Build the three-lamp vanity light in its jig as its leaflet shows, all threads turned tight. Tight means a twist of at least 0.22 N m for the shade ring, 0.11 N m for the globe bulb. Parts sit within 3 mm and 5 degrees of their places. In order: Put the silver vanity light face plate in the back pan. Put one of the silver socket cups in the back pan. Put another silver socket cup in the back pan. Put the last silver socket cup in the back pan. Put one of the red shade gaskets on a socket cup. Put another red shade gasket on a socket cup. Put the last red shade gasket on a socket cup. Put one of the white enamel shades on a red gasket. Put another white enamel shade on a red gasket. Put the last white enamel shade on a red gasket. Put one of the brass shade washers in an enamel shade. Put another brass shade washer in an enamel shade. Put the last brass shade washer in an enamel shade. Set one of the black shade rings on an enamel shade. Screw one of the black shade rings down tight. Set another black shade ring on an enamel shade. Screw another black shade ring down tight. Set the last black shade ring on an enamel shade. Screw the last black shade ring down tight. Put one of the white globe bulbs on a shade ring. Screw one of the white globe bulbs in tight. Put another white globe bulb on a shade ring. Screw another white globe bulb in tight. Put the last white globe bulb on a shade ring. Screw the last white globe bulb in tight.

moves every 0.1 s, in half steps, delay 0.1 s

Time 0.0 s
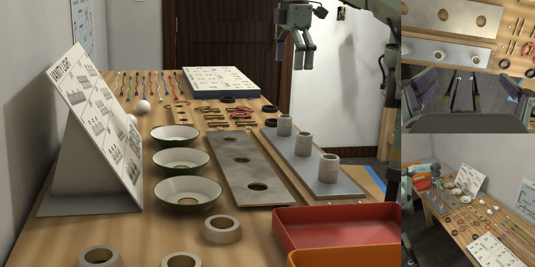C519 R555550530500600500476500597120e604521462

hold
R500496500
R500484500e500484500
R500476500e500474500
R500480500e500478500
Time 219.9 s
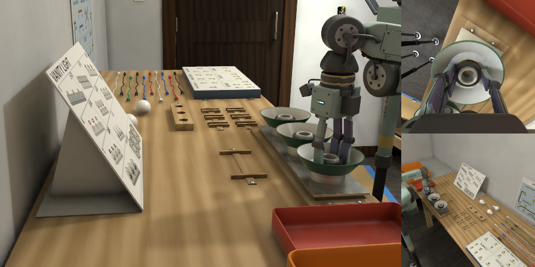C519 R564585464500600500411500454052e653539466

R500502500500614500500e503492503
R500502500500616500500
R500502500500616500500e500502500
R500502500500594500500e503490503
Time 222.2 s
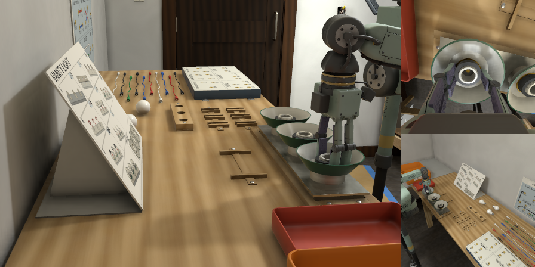C519 R564585464500600500469500595052e652543464

hold
hold
hold
R499500499500500500512
hold
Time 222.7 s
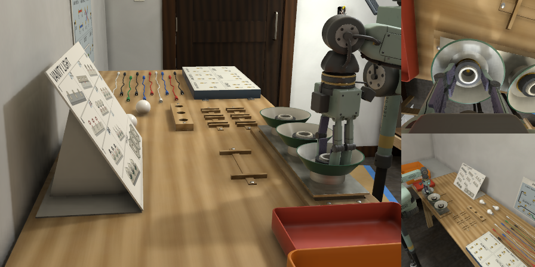C519 R564585464500600500469500595051e652543464

hold
hold
hold
hold
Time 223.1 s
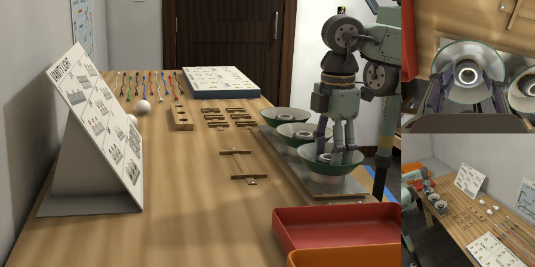C519 R564585464500600500469500595063e652543464

R493474504499502501500
R481446515500498503500
R456438538507480504500
R431448558511462505500
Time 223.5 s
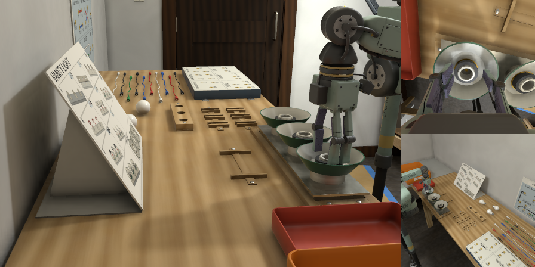C519 R562580466499600500469500595064e650541464

R414460573513456507500
R409474579514456508500
R406486582516454507500e426472502
R404496580517452505500
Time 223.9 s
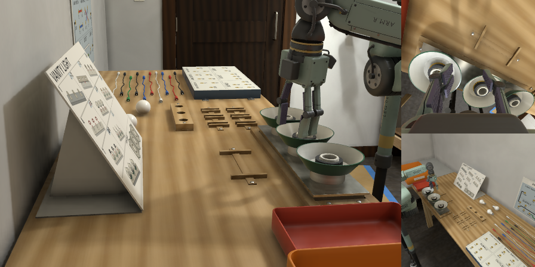C519 R546571480494599508442490581064e636534464

R404500580518454504500
R406504579518454504500
R407506580518454504500
R407508580517456505500
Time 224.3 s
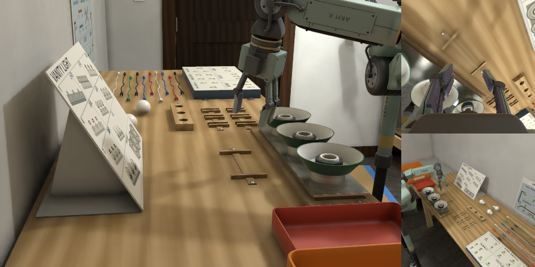C519 R525570498487598517419480555064e619529465

R404510580518454504500
R404512580521454501500e423494523
R404514580523456499500e423496526
R406516579523458499500
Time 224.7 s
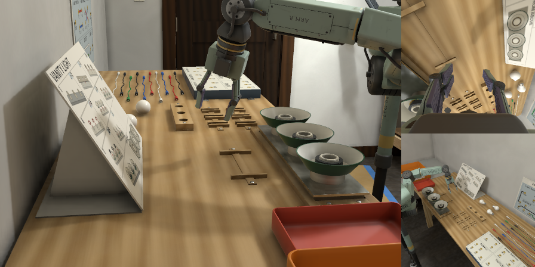C519 R505572515479595525406474522064e602528469

R406516579523458499500
R404518577524456498500
R404518577525456497500
R409518576525460497500
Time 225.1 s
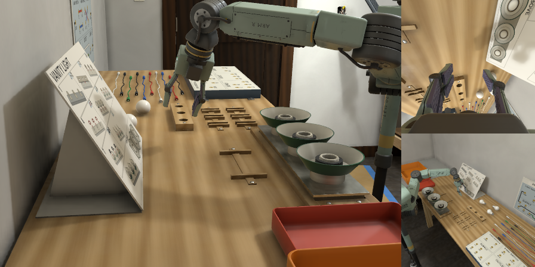C519 R485575532473590533404476487064e585529477

R414516573525464497500
R420516567523466497500
R428516558520468497500
R440516548517474497500
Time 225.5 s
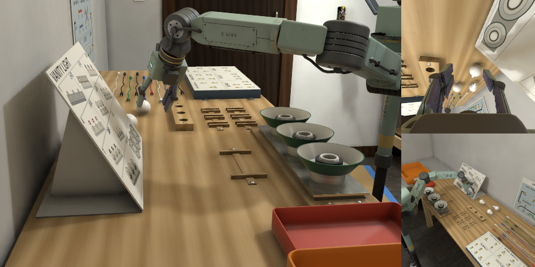C519 R467578548466585541411485458064e570533486

R454520537513482498500
R467526526506488500500
R478524518503494500500
R488516510
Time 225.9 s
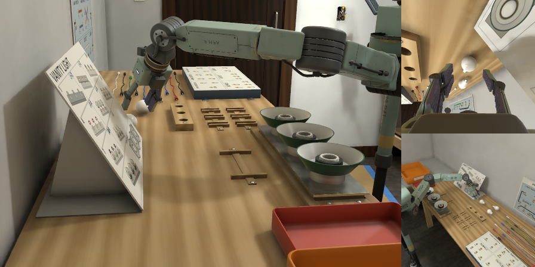C519 R457582557462582543418492444064e562536493

R493508504
R497506503
hold
hold
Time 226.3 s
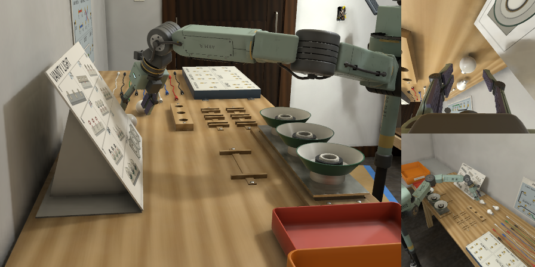C519 R455584559462582543418492443064e560537494

hold
R489512509488508492500
R481524517478514485500
R479532525480512486500
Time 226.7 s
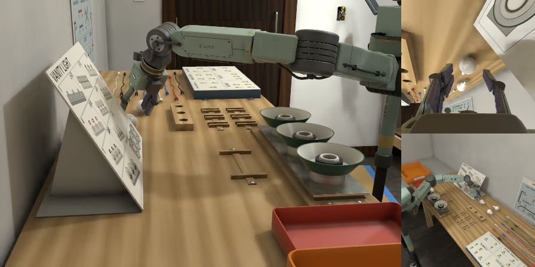C519 R454585559465584542417492445064e558537497

R485532519487506490500
R486530514493504496500
R489530512
R493522510
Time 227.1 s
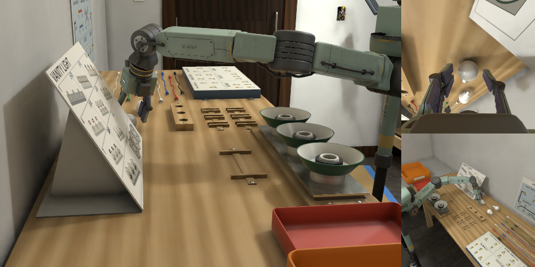C519 R450592563474590535413493452064e550539509

R496514504
R499506501
hold
R500500500500500500480
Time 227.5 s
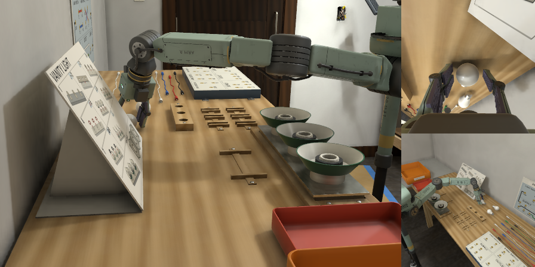C519 R449596565474590534413493452064e549541510

R500500500
hold
hold
hold
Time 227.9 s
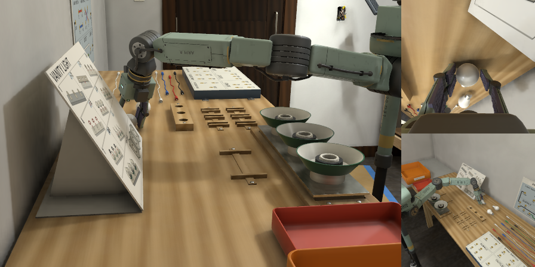C519 R449596565474590534413493452048e549541510

hold
hold
R500500500500500500497
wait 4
R510474498497494497500
R525450494494488494500
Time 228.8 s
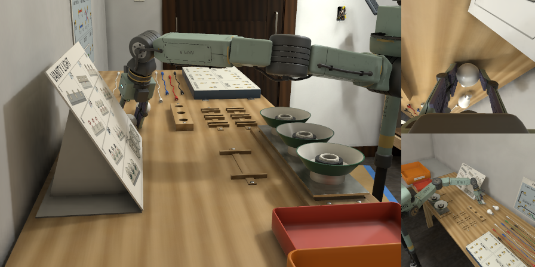C519 R449596565474590534413493452046e549541510

R558442483484468488500
R587454470474448478500e536420488
R605460465468438472500e531444488
R607462463470438471500e517480488
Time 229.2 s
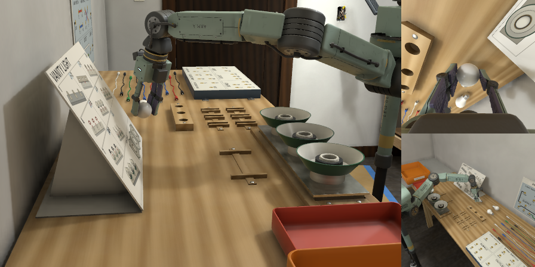C519 R463585560477596514429494430046e555528507

R608462465474438467500e504504490
R611462465478436462500e503498497
R610462466481436459500e509480503
R612460466485436458500
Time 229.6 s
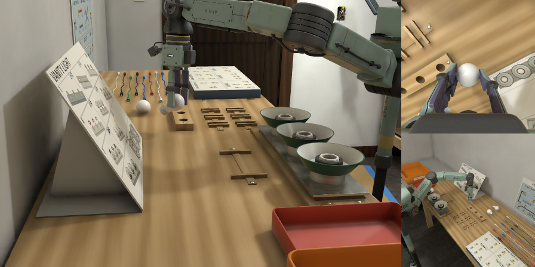C519 R486577553500600491466492407046e558525504

R610460469490438458500
R612460469496436455500
R612460469500436453500
R610460469505438455500
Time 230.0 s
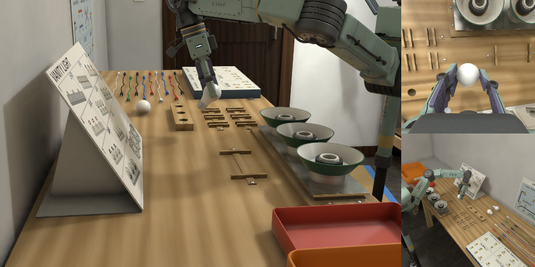C519 R510568546534594493508490401046e563520501

R611460470509436456500
R608464473515438459500
R603476473517440461500e584522417
R596490475520444464500e591534416
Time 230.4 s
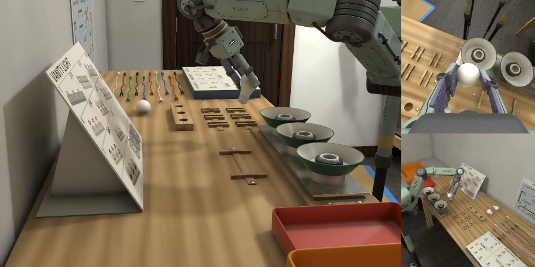C519 R533561540557579521548488413046e576517489

R582506478520452470500
R570514484519458477500
R554520493515468484500
R538524500511480488500
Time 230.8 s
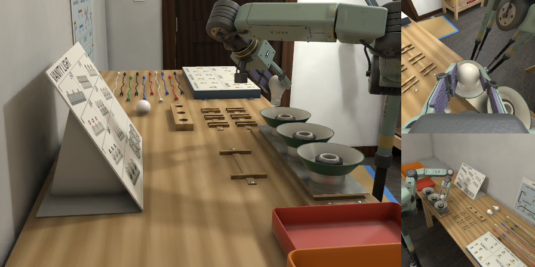C519 R550562536559564550572487432046e596523474

R523522505507490493500
R513516504
R507510504
hold
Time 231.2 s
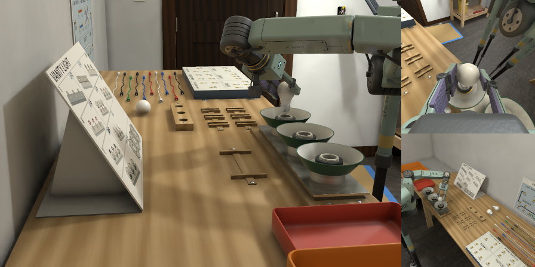C519 R554566537558559556576487436046e603526470

hold
R500502500
hold
R500500500
R500500500
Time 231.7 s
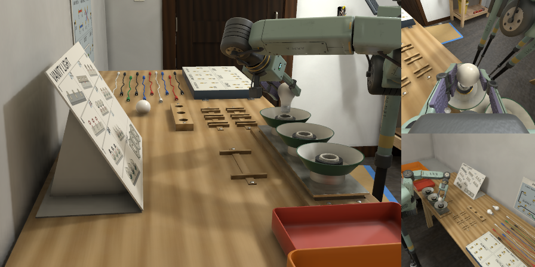C519 R555567537558559556576487436046e603526469

R501508501
R504518504
R503522503
R499522501
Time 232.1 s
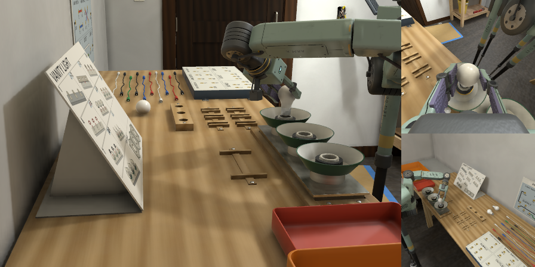C519 R555569537558559556576487436046e603527469

R499518501
R500514500
hold
hold
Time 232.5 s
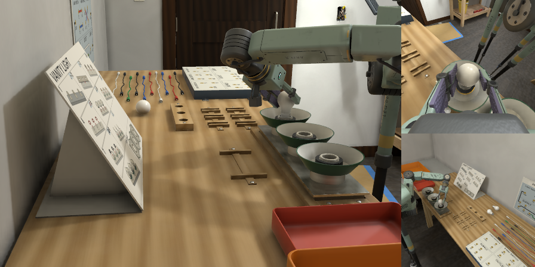C519 R555572538558559557576487436046e603529468

R500500500
hold
hold
hold
R500500500500500500511
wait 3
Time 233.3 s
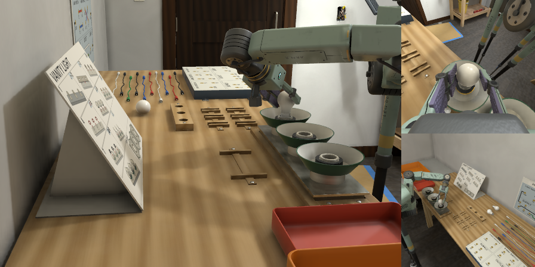C519 R555572538558559556576487436051e603529468

hold
hold
R500500500493498502500
R503502500479490502500e513480504
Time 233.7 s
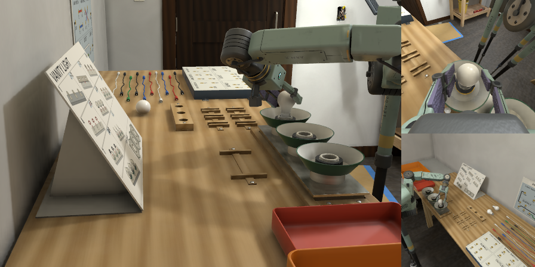C519 R555573538558559556576486437057e603529469

R504502501465480505500e521484501
R501502501458474507500e525486499
R501500501454470508500e525484499
R503500503451466511500e524488498
